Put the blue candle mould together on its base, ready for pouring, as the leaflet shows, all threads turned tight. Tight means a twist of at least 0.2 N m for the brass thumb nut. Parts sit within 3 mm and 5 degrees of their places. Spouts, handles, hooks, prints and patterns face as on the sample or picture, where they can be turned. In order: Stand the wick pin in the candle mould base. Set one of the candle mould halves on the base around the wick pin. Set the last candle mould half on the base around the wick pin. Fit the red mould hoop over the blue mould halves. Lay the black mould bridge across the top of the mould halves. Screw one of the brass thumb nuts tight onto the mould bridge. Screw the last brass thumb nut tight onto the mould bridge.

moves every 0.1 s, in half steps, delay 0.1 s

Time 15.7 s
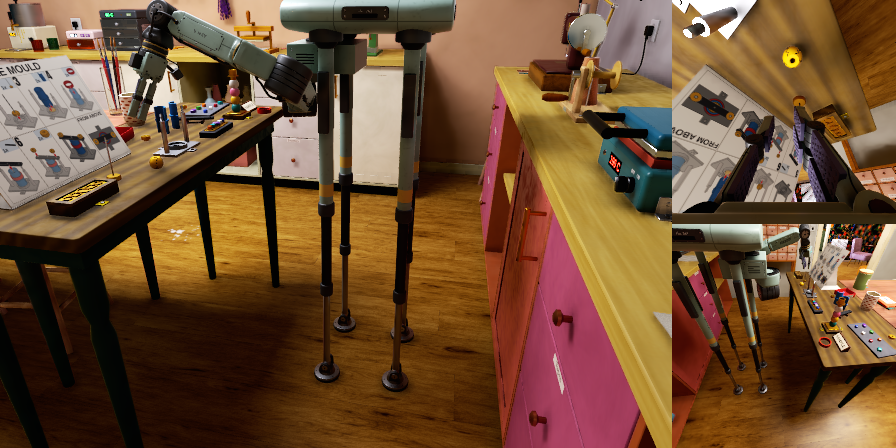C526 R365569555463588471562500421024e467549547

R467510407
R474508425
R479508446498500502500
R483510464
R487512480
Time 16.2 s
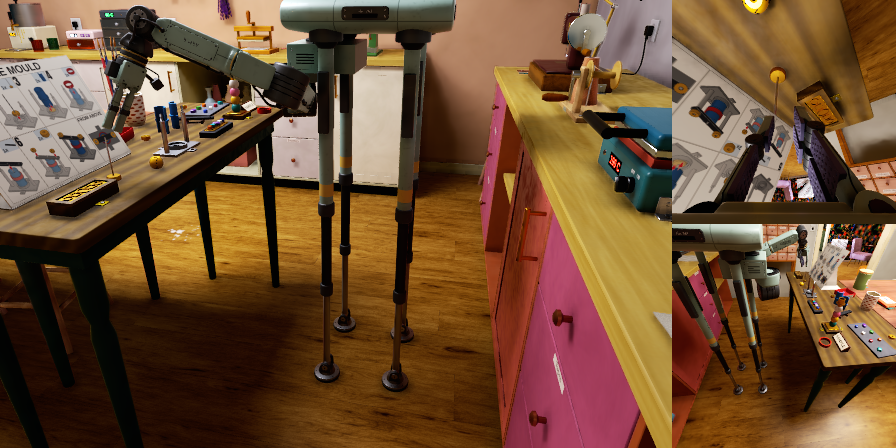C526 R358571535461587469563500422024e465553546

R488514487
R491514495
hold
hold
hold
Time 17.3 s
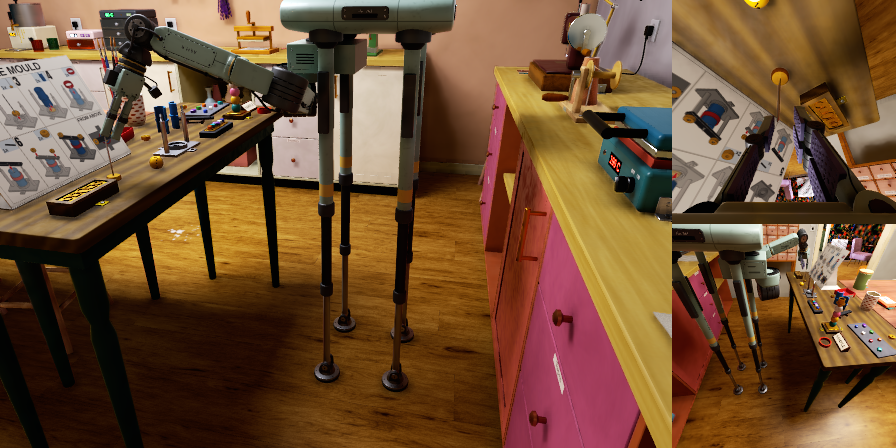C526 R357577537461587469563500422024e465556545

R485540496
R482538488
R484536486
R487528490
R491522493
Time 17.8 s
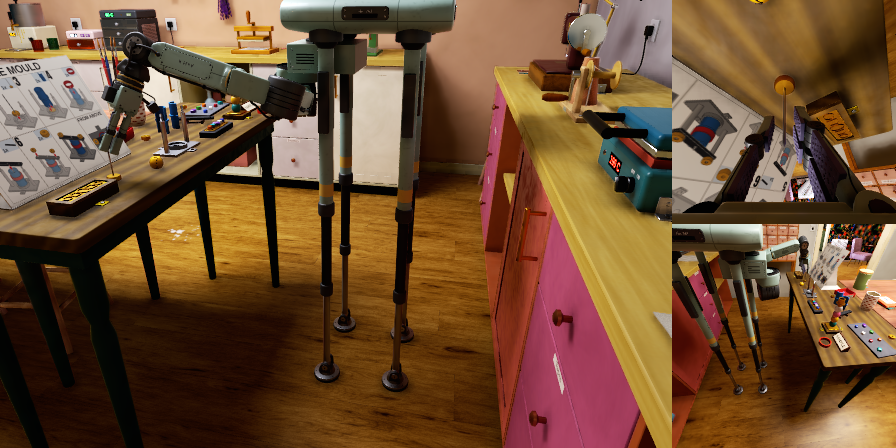C526 R353586536461587469563500422024e463560544

R496512497
hold
hold
R500500500500500500476
hold
hold
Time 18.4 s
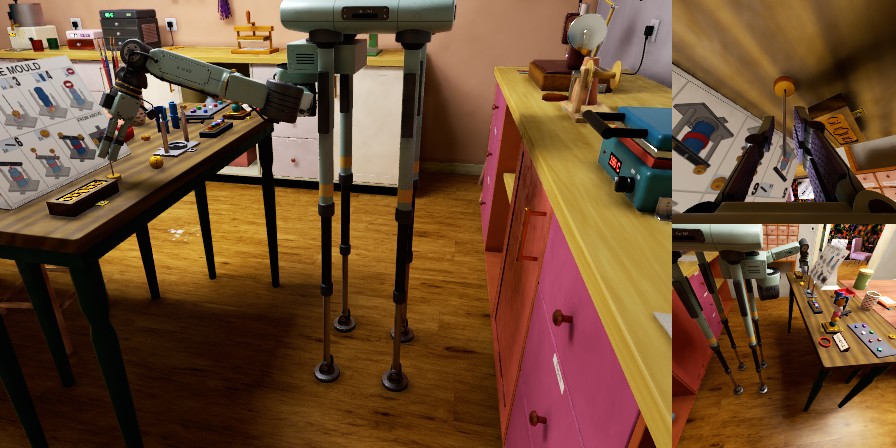C526 R352589535461587469562500422024e462562544

hold
hold
hold
hold
hold
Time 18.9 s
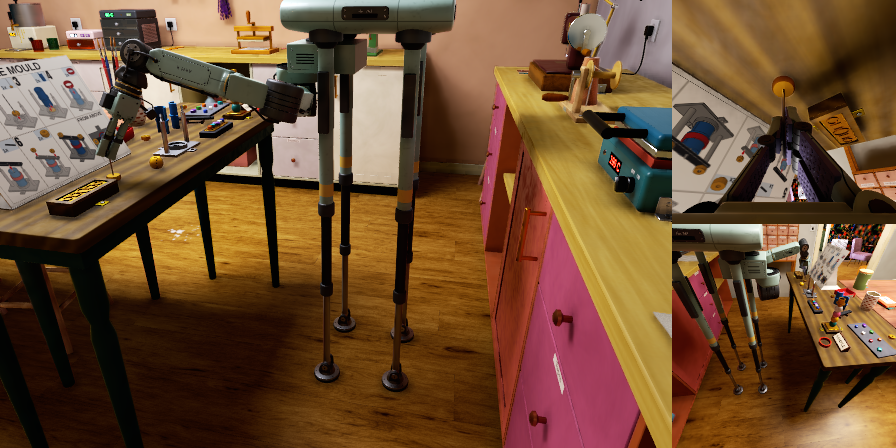C526 R352589535461587469562500422003e462562544

hold
hold
R500488500
R500474500
R501456504
R503444510
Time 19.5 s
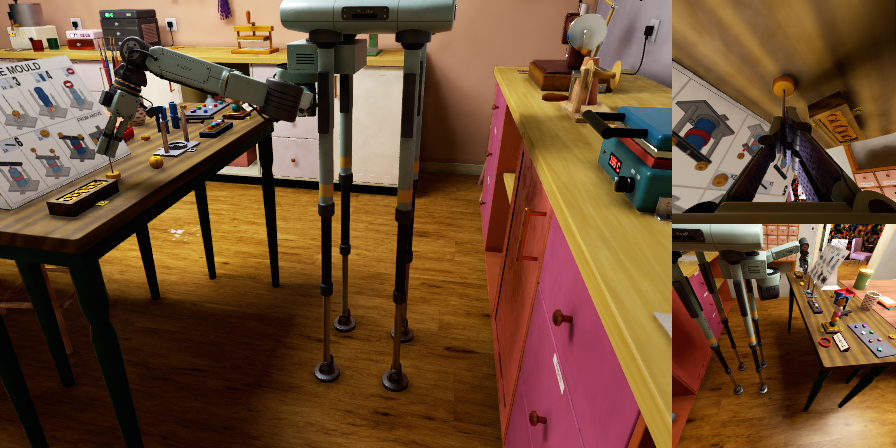C526 R352587535461587469562500422002e462560544

R505444524
R507452535
R511470551
R514484561
R514494561
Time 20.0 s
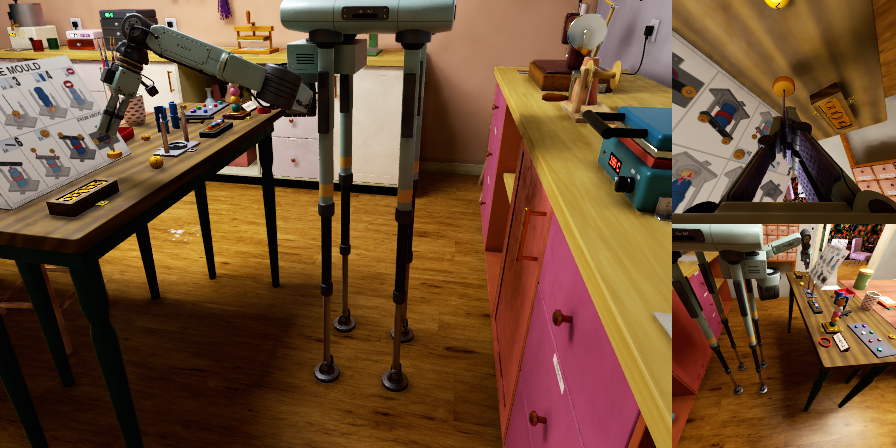C526 R353575542461587469562500422002e461553546

R513498553e498498500
R509500537
R505500524
R502498512
R501498504
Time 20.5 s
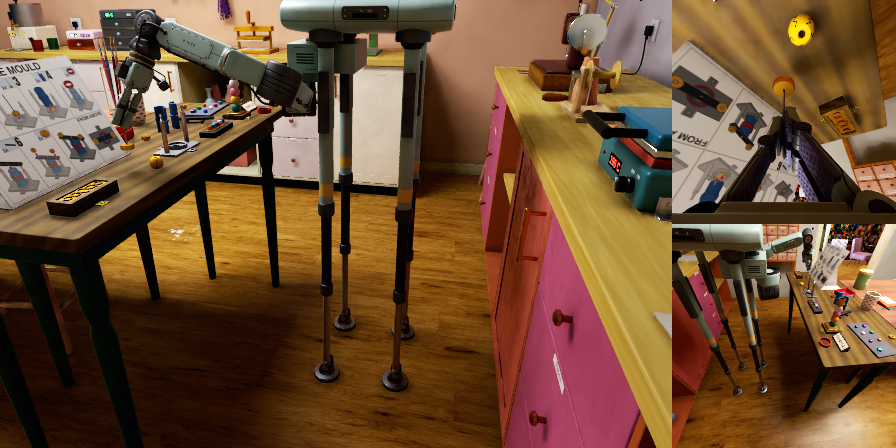C526 R356574554461587469563500422002e461552546

hold
hold
B500497500
B500490500
B501480500
B501473500
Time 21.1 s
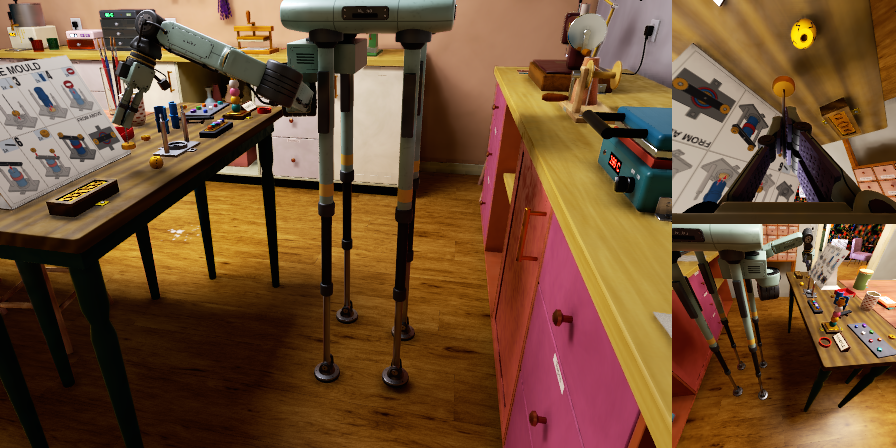C526 R357574555461587469562500422002e461552548

B501470500
B501472500
B501480500
hold
hold
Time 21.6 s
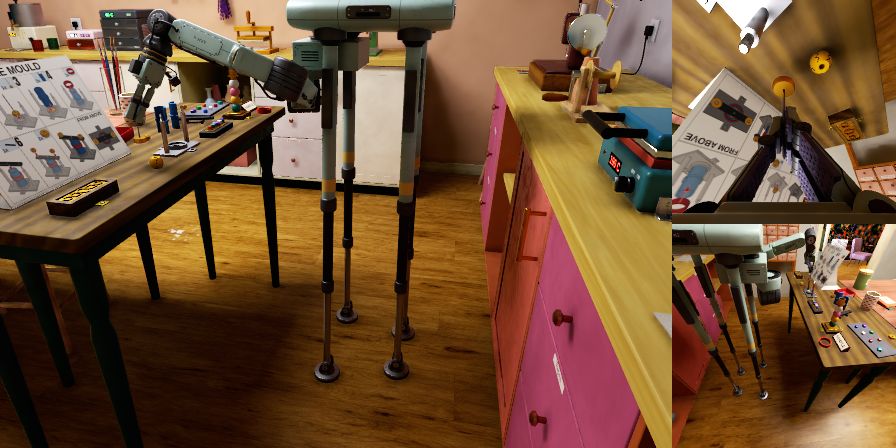C526 R359574569461587469563500422002e464552561

hold
hold
hold
hold
hold
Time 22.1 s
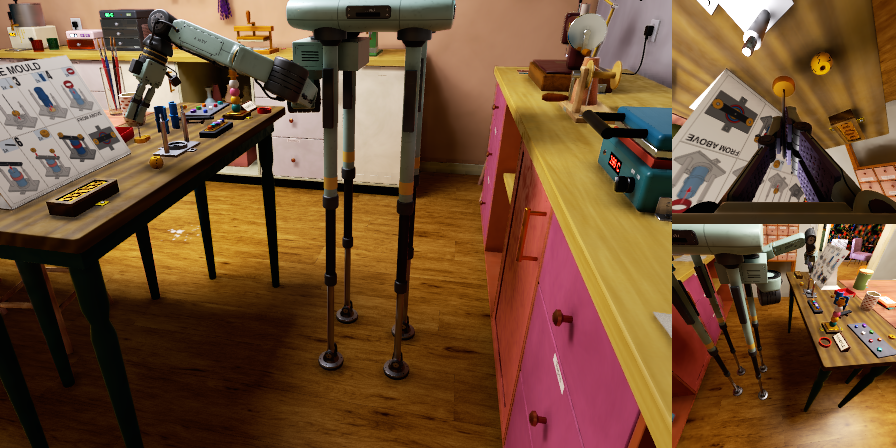C526 R359574569461587469562500422002e464552561

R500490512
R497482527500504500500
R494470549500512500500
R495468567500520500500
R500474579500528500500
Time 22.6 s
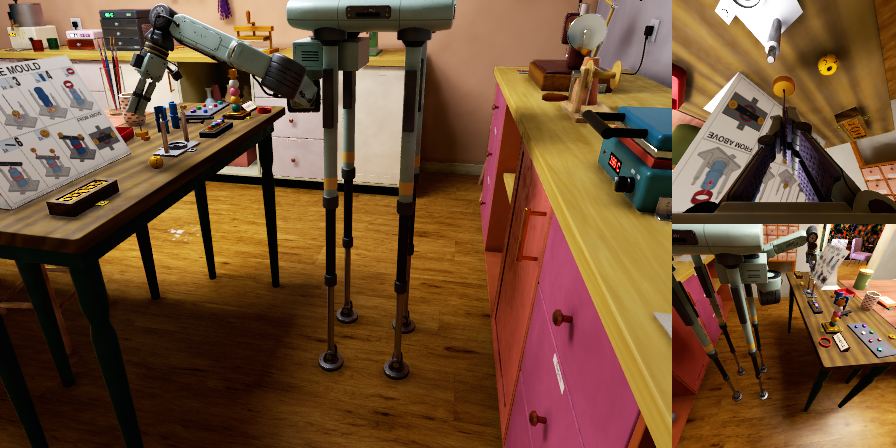C526 R358570576459587471558500419002e462550562

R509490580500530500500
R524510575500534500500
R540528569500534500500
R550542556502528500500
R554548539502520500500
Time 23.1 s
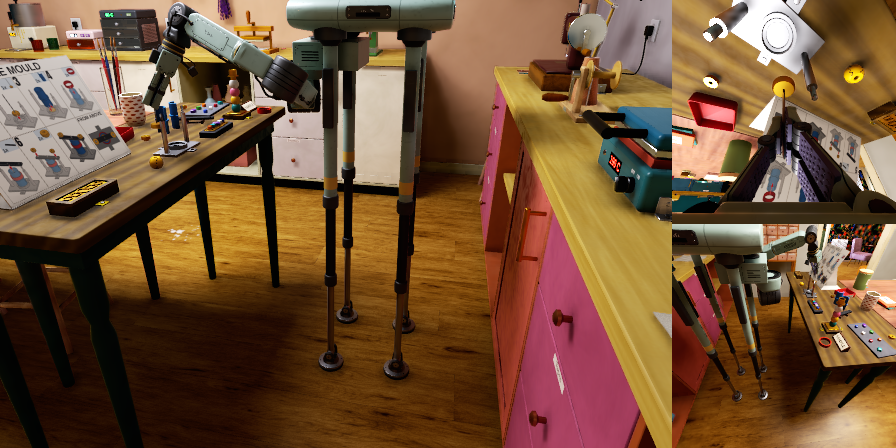C526 R364571595453586482534499406000e463552561

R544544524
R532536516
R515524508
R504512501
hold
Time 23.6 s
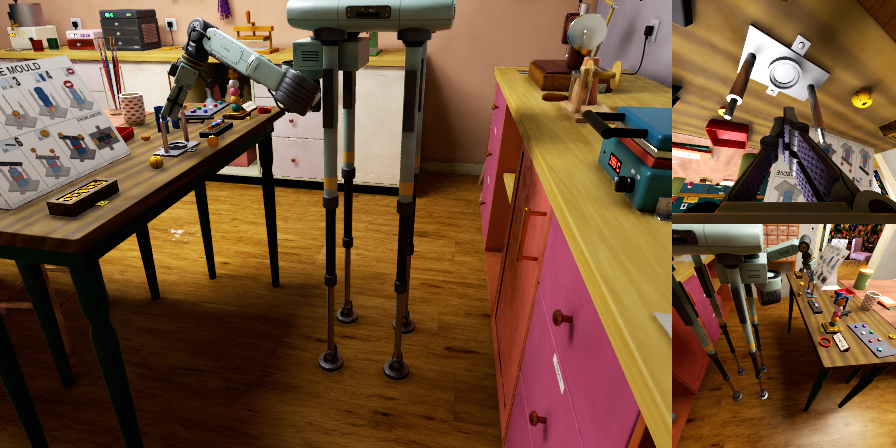C526 R372580600452586486528500404000e471559559

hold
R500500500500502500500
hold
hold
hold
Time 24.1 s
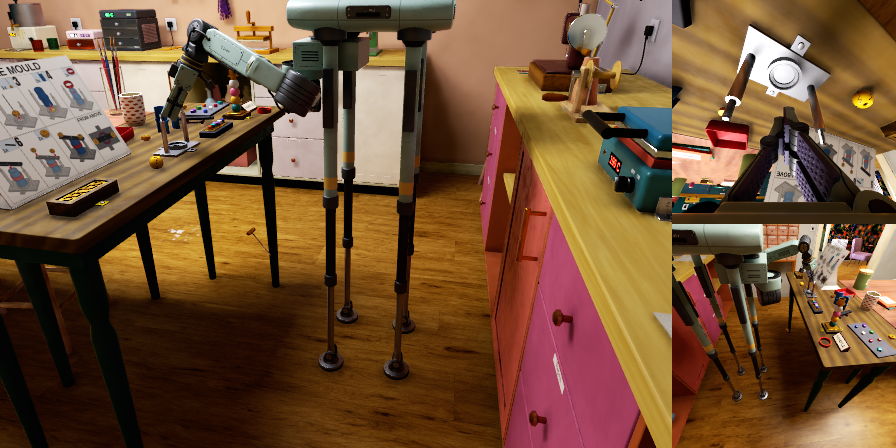C526 R372581600452587486527500404000e471560559

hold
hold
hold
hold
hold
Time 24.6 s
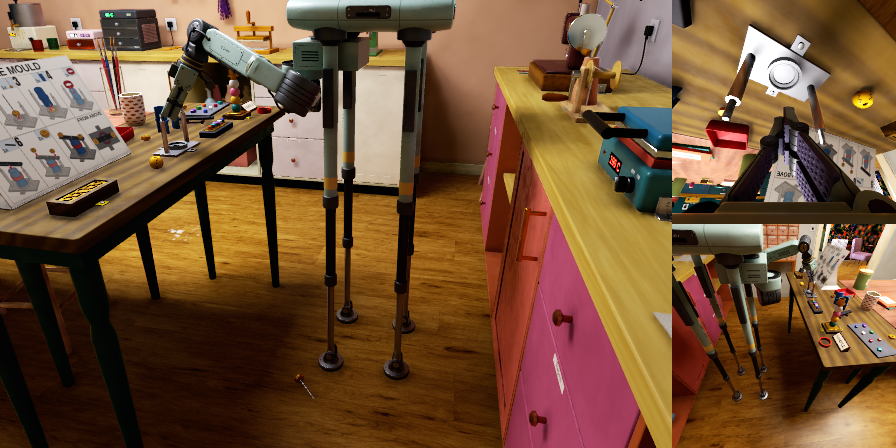C526 R372580600452587486527500404000e471560559

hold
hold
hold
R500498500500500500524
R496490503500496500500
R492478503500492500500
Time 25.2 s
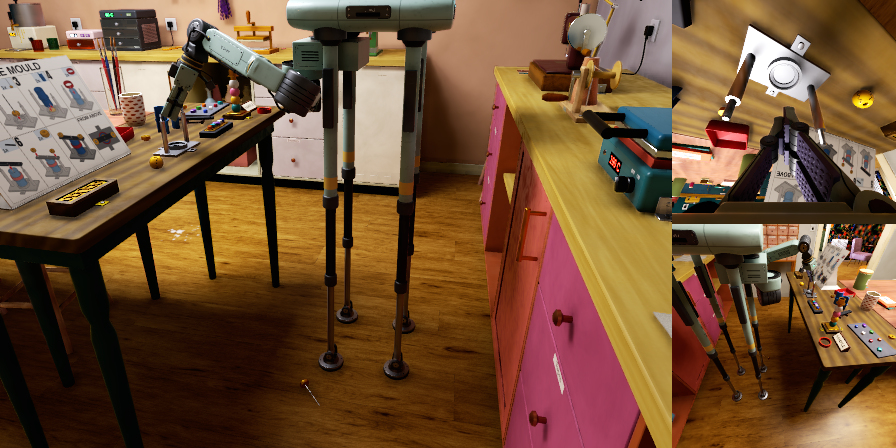C526 R372580600452587486527500404000e471560559

R486466502500478500500
R480460499500460500500
R473460492500446500500
R467464482500436500500
R466472470500432500500e427454528
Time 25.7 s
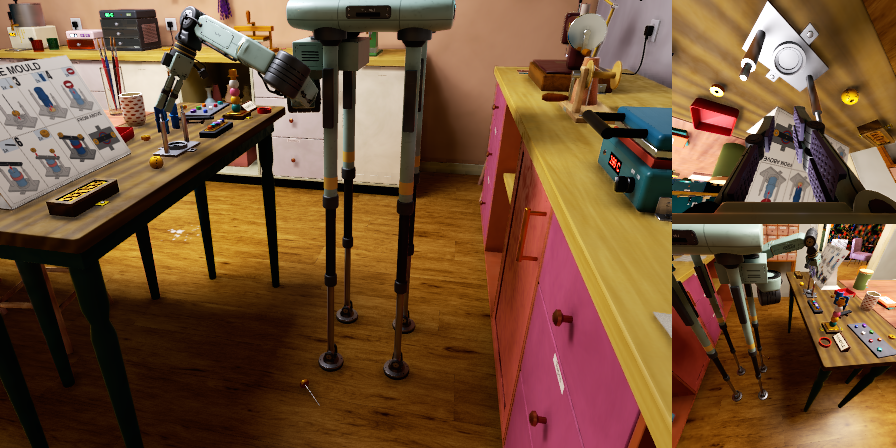C526 R368572600457587475551500414024e463547563

R467482464500432500500e418486519
R466492460504434503500e427502514
R468498458505438505500e443500514
R472504457500452502500e455502512
R472510455496466497500e457508510
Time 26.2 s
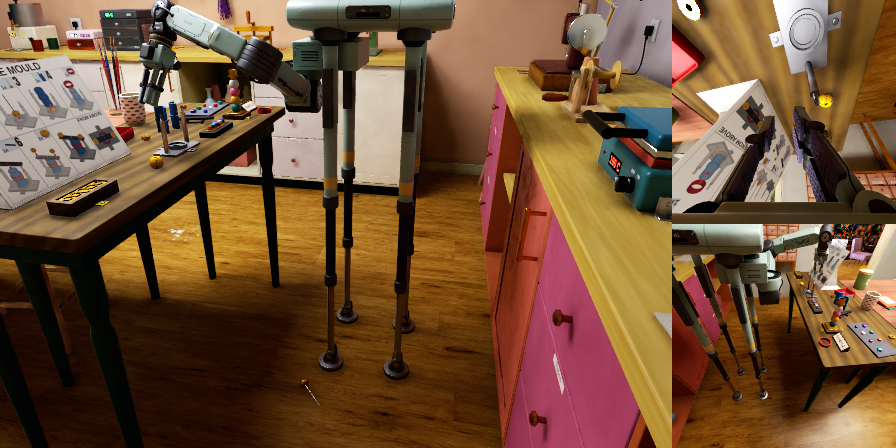C526 R360568591476587457590503456024e446541568

R477514465495484495500e475504507
R484516474e494498503
R492514483e506498499
R496514488
hold
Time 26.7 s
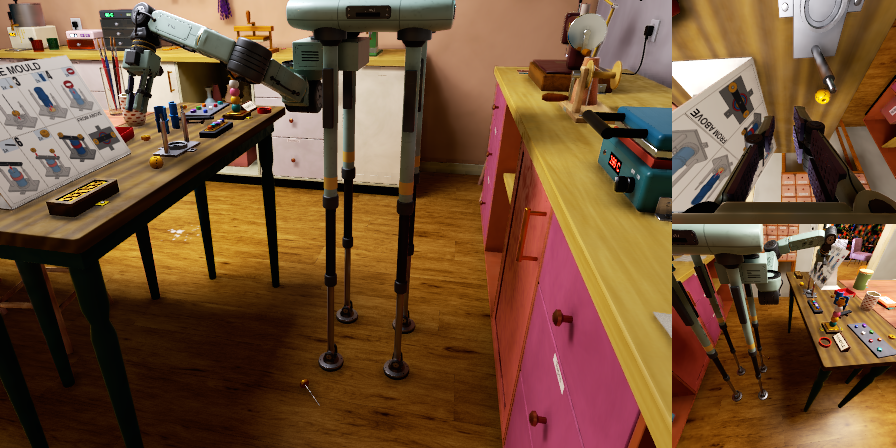C526 R355571583486587452596500471024e440541570

R500504498
hold
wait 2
E508502
E531506
E564513
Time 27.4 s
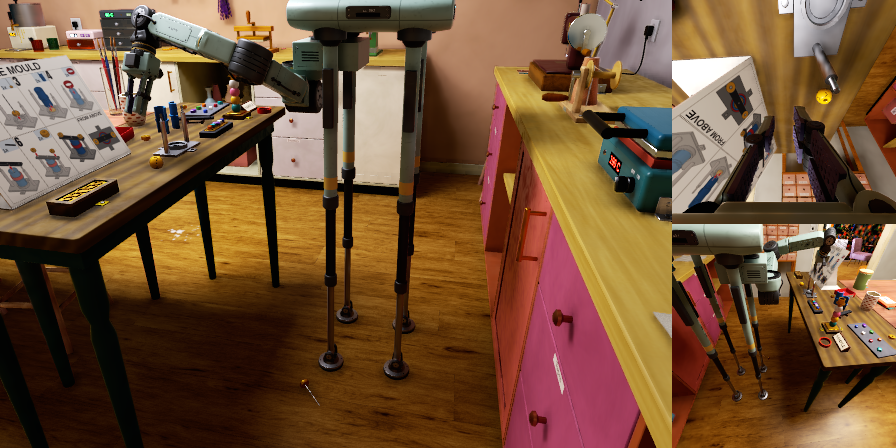C526 R355572582485587452596500471024e441542569

E598519
E622524
E631525
E622524
E595519
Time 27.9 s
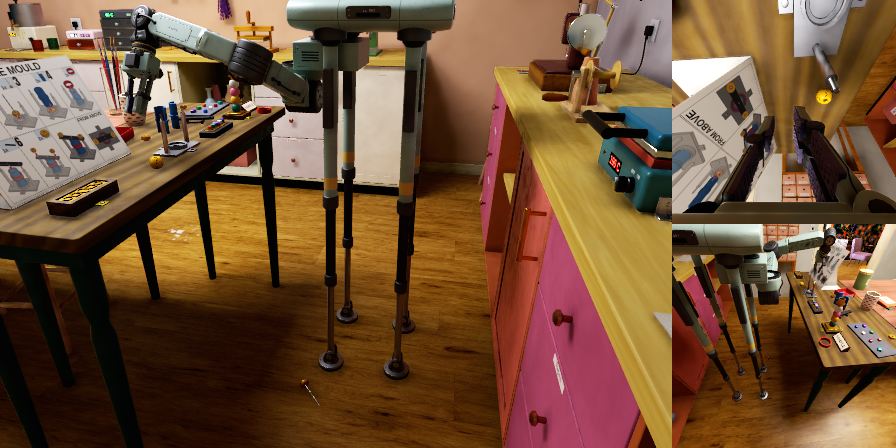C526 R355572582485587452596500471024e441542569

E558512
hold
hold
hold
hold
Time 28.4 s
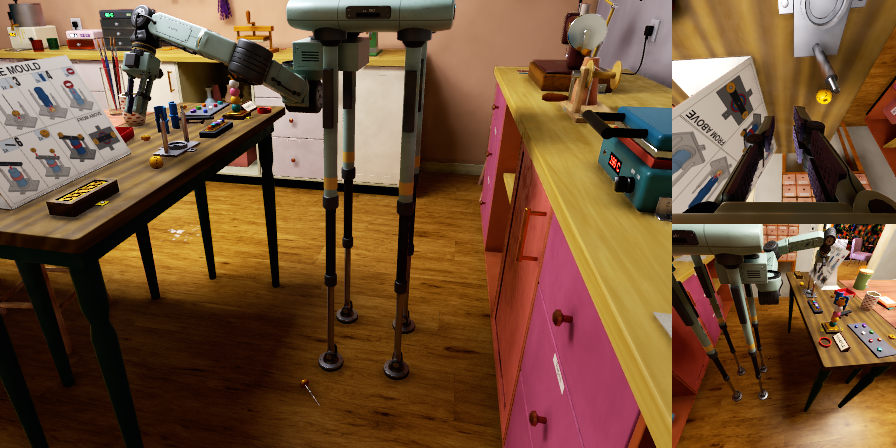C526 R355572582485587452596500471024e441542569

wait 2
E501497
E507480
E516456
E523437
E522438
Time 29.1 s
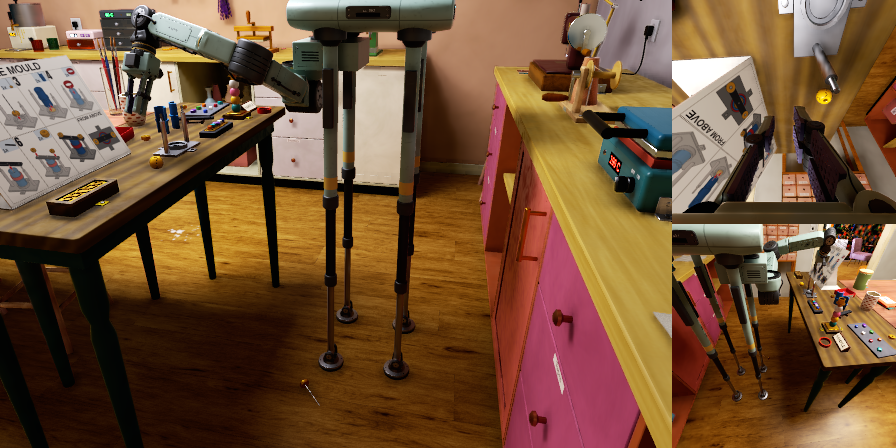C526 R355572582485587452596500471024e441542569

hold
hold
hold
hold
hold
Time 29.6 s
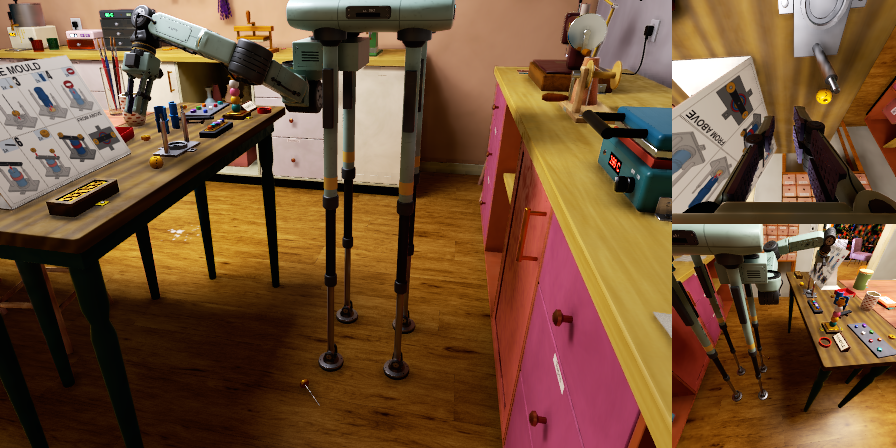C526 R355572582485587452596500471024e441542569

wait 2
E497500
E483502
E457506
E425511
E393516
E366520
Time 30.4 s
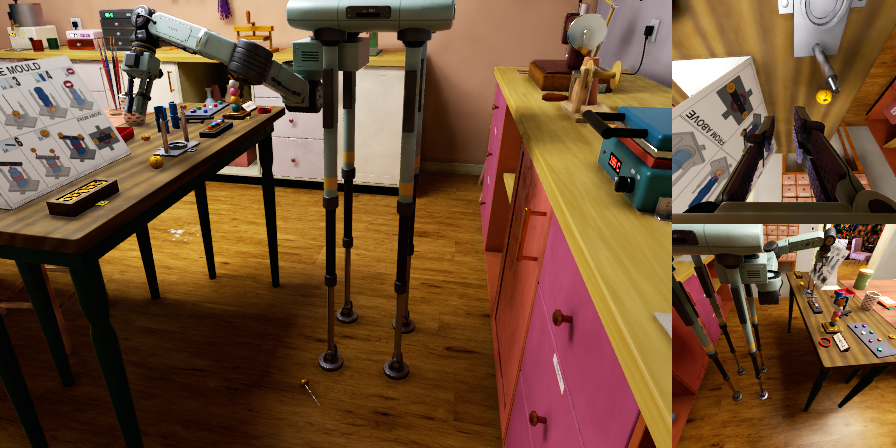C526 R355572582485587452596500471024e441542569

E346523
E334524
E331525
E340523
E356521
